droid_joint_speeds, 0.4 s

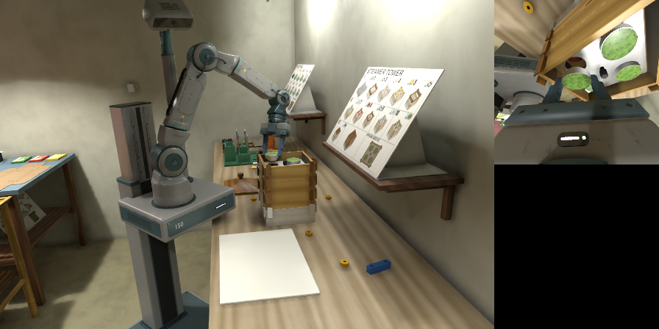R joints -73 21 -6 105 -13 74 148, 259 351 252, 11 -40 -91, 97 26 0, 54. Torso joints 519. Base. Camera 1078 -683 615, -65 70 -29, 74 67 -6

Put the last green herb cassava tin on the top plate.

[-0.01, 0.09, 0.00, 0.06, -0.03, -0.15, 0.05, 0.60, 0.000, 0.000, 0.000, 0.000]
